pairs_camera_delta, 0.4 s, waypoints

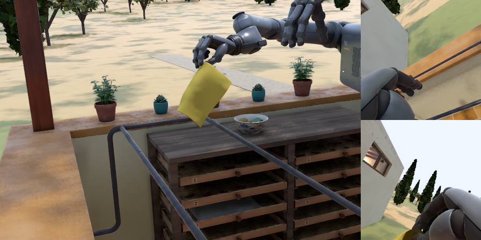R 64 -165 1195, -50 79 -35, -72 -60 -35, 0, tips 17 39 123, 24 54 123, 6 51 125, -14 43 56. L 293 -189 941, 5 97 25, 84 -18 51, 96, tips 17 13 122, 29 -106 123, 6 -107 125, -18 -107 121. Camera 602, -5 -97 -26

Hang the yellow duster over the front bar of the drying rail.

R: position x=+33 y=+99 z=+15 rotation rx=+1.5 ry=+0.4 rz=-0.6 thumb thumb_x=+3 thumb_y=+25 thumb_z=-11 index index_x=-1 index_y=-8 index_z=-3 middle middle_x=+0 middle_y=-14 middle_z=-7 ring ring_x=+0 ring_y=-1 ring_z=+1 | L: position x=+0 y=-1 z=+1 rotation rx=+0.0 ry=+0.0 rz=+0.1
